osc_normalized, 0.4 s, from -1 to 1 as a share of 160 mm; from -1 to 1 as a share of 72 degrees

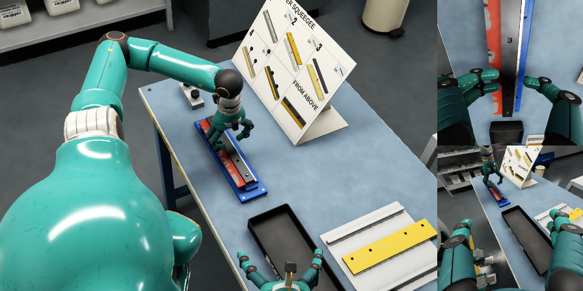R 335 -46 242, 24 86 -45, 96 -26 2, 126, tips 0 -75 146, 12 74 147, -12 74 147. L 350 402 66, 4 2 -100, 98 20 5, 36, tips 0 29 131, 12 -24 130, -12 -24 130. Base. Camera 114 -440 1120, 15 62 -77, 97 -23 1

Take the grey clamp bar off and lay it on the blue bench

[0.000, 0.000, 0.000, 0.000, 0.000, 0.000, -1.00, 0.000, 0.000, 0.000, 0.000, 0.000, 0.000, 0.000, 0.000, 0.000, -0.004, 0.005, -0.046, 0.000, 0.000, 0.000, 0.49, 0.000, -0.024, -0.009, 0.000, 0.000, 0.000, 0.000, 0.000, 0.000, 0.000, 0.000, 0.000]
